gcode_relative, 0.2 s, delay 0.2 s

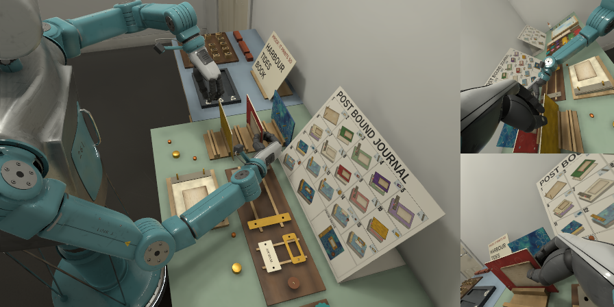R 640 29 85, 2 97 -26, 100 -1 4, 4, tips 15 36 125, 21 56 125, 4 55 126. L 493 111 208, 0 0 -100, -57 82 0, 6, tips 15 -36 125, 21 -57 125, 4 -57 125. Base. Camera 368 -622 781, 17 65 -74, 97 -25 1

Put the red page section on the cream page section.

T1 G91 G1 X0.0 Y0.0 Z0.0 A0.0 B0.0 C0.0 S0.0
T1 M100 (thumb) 1.0 16.8 -4.8
T1 M100 (index) -0.9 -4.9 -3.7
T1 M100 (middle) 1.0 -6.3 -2.0
T2 G91 G1 X0.0 Y0.0 Z0.0 A0.0 B0.0 C0.0 S6.0
